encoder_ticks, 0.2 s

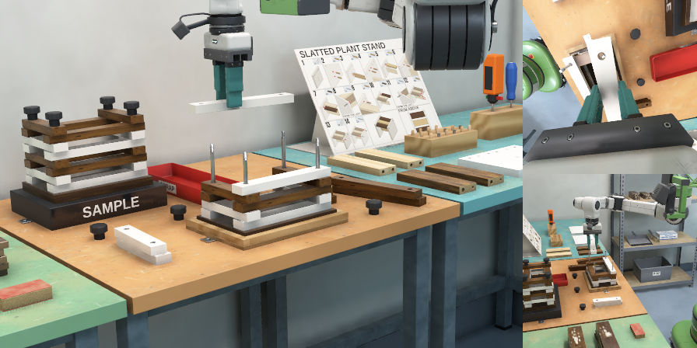R joints 38 93 -81 92 -87 99 -36, 814 78 1041, 0 0 -100, 100 0 0, 29. Torso joints 387. Base. Camera -577 856 1280, 83 -50 -23, -52 -85 -3
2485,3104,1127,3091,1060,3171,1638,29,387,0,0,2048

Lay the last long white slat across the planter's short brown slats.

2502,3075,1098,3100,1029,3148,1551,0,387,0,0,2048
